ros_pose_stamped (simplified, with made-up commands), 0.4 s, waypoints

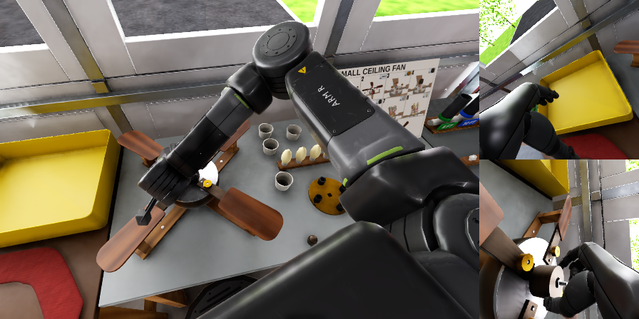R 443 -65 141, 22 -54 -81, 93 36 1, 33, tips 17 12 124, 16 75 125, 7 45 63, -10 43 56, -22 42 51. L 447 352 325, 0 0 -100, -100 0 0, 96, tips 15 12 123, 21 -106 124, 4 -106 125, -13 -107 122, -28 -104 102. Base. Head -28 52. Camera 61 -33 643, 54 -29 -79, -47 -88 0
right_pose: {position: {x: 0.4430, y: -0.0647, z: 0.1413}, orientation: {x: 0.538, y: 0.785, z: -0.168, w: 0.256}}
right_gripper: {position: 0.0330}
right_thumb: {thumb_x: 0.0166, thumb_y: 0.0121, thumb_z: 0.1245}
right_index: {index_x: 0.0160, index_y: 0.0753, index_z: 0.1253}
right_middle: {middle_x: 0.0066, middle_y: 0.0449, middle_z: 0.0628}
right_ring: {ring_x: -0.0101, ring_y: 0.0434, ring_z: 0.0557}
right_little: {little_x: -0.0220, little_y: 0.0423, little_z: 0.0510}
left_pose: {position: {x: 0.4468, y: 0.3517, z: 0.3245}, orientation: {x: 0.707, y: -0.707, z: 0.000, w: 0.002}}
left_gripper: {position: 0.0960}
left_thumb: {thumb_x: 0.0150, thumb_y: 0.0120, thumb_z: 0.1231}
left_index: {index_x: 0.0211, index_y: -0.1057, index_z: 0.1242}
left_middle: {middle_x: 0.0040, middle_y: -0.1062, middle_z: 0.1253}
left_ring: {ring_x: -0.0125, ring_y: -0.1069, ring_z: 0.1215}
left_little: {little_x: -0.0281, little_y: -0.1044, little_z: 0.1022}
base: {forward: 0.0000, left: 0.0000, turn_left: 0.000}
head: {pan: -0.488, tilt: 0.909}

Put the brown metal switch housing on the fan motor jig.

right_pose: {position: {x: 0.4430, y: -0.0647, z: 0.1393}, orientation: {x: 0.540, y: 0.783, z: -0.175, w: 0.255}}
right_gripper: {position: 0.0358}
right_thumb: {thumb_x: 0.0158, thumb_y: 0.0097, thumb_z: 0.1244}
right_index: {index_x: 0.0157, index_y: 0.0776, index_z: 0.1254}
right_middle: {middle_x: 0.0066, middle_y: 0.0450, middle_z: 0.0628}
right_ring: {ring_x: -0.0102, ring_y: 0.0437, ring_z: 0.0555}
right_little: {little_x: -0.0214, little_y: 0.0413, little_z: 0.0516}
left_pose: {position: {x: 0.4466, y: 0.3523, z: 0.3245}, orientation: {x: 0.707, y: -0.707, z: 0.000, w: 0.001}}
base: {forward: -0.0002, left: -0.0001, turn_left: 0.000}
head: {pan: -0.486, tilt: 0.907}
